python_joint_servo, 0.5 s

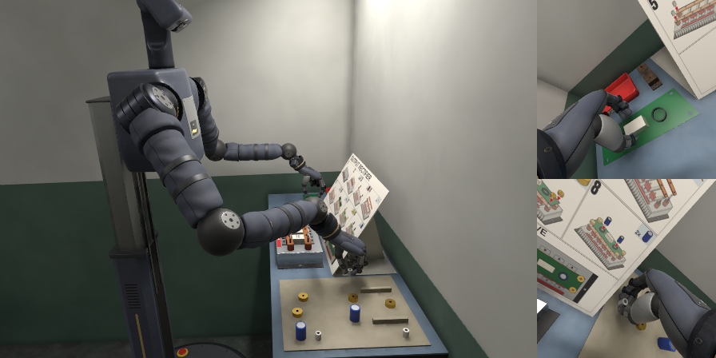R joints 37 35 -65 91 17 -59 59, 559 -157 896, 0 0 -100, 100 3 0, 6, tips 15 37 124, 24 58 125, 6 58 125, -10 40 63, -21 39 57. L joints 2 39 -2 88 38 -52 2, 515 433 898, 0 0 -100, -100 -3 0, 36, tips 15 -21 125, 24 -73 125, 6 -73 125, -10 -40 66, -22 -39 60. Torso joints 867. Base. Camera 369 -1039 1475, -3 95 -32, 100 2 -4
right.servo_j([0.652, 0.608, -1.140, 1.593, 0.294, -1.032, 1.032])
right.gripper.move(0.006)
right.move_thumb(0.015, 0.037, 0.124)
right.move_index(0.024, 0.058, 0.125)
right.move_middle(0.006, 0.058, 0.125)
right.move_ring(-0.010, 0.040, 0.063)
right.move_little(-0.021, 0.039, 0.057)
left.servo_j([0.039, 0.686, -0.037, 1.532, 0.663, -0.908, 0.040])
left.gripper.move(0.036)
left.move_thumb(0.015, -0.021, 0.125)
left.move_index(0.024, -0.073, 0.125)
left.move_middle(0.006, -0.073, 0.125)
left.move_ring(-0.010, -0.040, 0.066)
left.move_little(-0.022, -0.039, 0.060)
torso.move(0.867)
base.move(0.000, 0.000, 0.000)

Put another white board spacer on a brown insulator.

right.servo_j([0.715, 0.695, -1.133, 1.916, 0.399, -1.232, 0.987])
right.gripper.move(0.000)
right.move_thumb(0.016, 0.046, 0.121)
right.move_index(0.023, 0.053, 0.124)
right.move_middle(0.006, 0.053, 0.123)
right.move_ring(-0.010, 0.041, 0.058)
right.move_little(-0.021, 0.039, 0.053)
left.servo_j([0.041, 0.685, -0.038, 1.528, 0.665, -0.906, 0.038])
left.move_middle(0.006, -0.072, 0.125)
left.move_ring(-0.010, -0.040, 0.065)
left.move_little(-0.021, -0.039, 0.059)
